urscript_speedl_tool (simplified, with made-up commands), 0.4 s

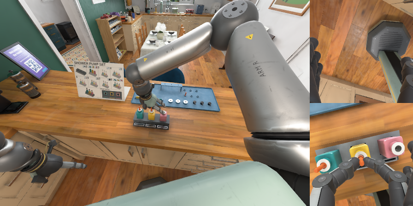R -21 494 406, 14 95 28, 96 -6 -28, 3, tips 0 -11 145, 23 78 145, 0 10 146, -23 79 145. L -404 552 82, 0 100 0, 98 0 22, 126, tips 0 76 145, 23 -74 147, 0 -74 147, -23 -74 147. Base. Camera 1590, 0 75 67, 100 0 0

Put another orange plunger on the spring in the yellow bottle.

right: speedl(in_tool([-0.005, -0.001, 0.012, 0.00, 0.00, 0.00]), a=5)
right: rq_move(255)
right: set_thumb([0.000, 0.000, 0.000])
right: set_index([0.000, 0.000, 0.000])
right: set_middle([0.000, 0.000, 0.000])
right: set_ring([0.000, 0.000, 0.000])
left: speedl(in_tool([0.000, 0.000, 0.000, 0.00, 0.00, 0.00]), a=5)
left: rq_move(0)
left: set_thumb([0.000, 0.000, 0.000])
left: set_index([0.000, 0.000, 0.000])
left: set_middle([0.000, 0.000, 0.000])
left: set_ring([0.000, 0.000, 0.000])
set_base([0.000, 0.000, 0.000])
